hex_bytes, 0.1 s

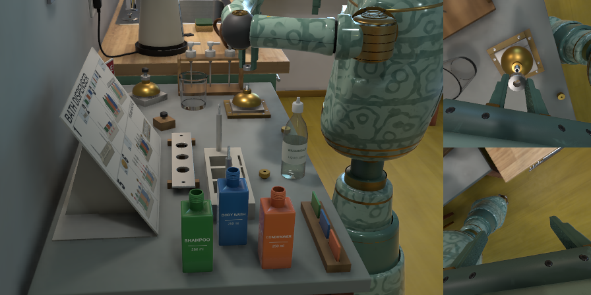R 334 389 1949, -1 100 0, 22 0 98, 110. L 86 501 1633, 1 100 0, 84 0 -54, 29. Base. Camera 651, 0 43 90, 100 -1 0

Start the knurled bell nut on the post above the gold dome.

8008008008008008000007FE800842800800800FFE800800800
